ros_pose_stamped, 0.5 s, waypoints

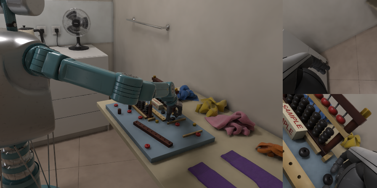R 550 -514 826, 0 1 -100, 99 -16 0, 19, tips 17 23 106, 17 71 108, 6 44 74. L 318 345 825, -14 -1 -99, -99 0 14, 96, tips 15 12 123, 21 -106 124, 4 -106 125. Base. Camera -330 -959 1385, 74 54 -40, 61 -79 4
right_pose: {position: {x: 0.5496, y: -0.5144, z: 0.8257}, orientation: {x: -0.760, y: -0.649, z: -0.003, w: 0.003}}
right_gripper: {position: 0.0192}
right_thumb: {thumb_x: 0.0171, thumb_y: 0.0231, thumb_z: 0.1061}
right_index: {index_x: 0.0167, index_y: 0.0708, index_z: 0.1079}
right_middle: {middle_x: 0.0064, middle_y: 0.0437, middle_z: 0.0742}
left_pose: {position: {x: 0.3176, y: 0.3447, z: 0.8246}, orientation: {x: 0.706, y: -0.705, z: -0.048, w: 0.051}}
left_gripper: {position: 0.0960}
left_thumb: {thumb_x: 0.0151, thumb_y: 0.0120, thumb_z: 0.1231}
left_index: {index_x: 0.0212, index_y: -0.1056, index_z: 0.1242}
left_middle: {middle_x: 0.0041, middle_y: -0.1062, middle_z: 0.1253}
base: {forward: 0.0000, left: 0.0000, turn_left: 0.000}

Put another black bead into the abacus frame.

right_pose: {position: {x: 0.5496, y: -0.5144, z: 0.8197}, orientation: {x: -0.761, y: -0.649, z: -0.003, w: 0.003}}
right_gripper: {position: 0.0130}
right_thumb: {thumb_x: 0.0172, thumb_y: 0.0281, thumb_z: 0.1061}
right_index: {index_x: 0.0178, index_y: 0.0654, index_z: 0.1076}
right_middle: {middle_x: 0.0065, middle_y: 0.0438, middle_z: 0.0736}
left_pose: {position: {x: 0.3176, y: 0.3448, z: 0.8249}, orientation: {x: 0.706, y: -0.705, z: -0.048, w: 0.051}}
